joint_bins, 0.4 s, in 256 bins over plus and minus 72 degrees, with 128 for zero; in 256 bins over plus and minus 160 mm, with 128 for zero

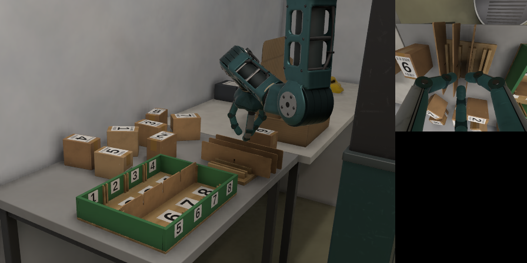R joints 29 -13 119 -44 -89 -92, 282 -214 926, 19 -19 -96, 47 88 -9, 20, tips 0 -18 152, 16 9 152, -16 9 152. Torso joints 811. Base. Camera -235 879 1333, 50 -80 -32, -84 -54 4

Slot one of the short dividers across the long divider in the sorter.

156 142 115 154 146 63 34 128 128 128 128 128 128 128 128 128 128 128 128 128
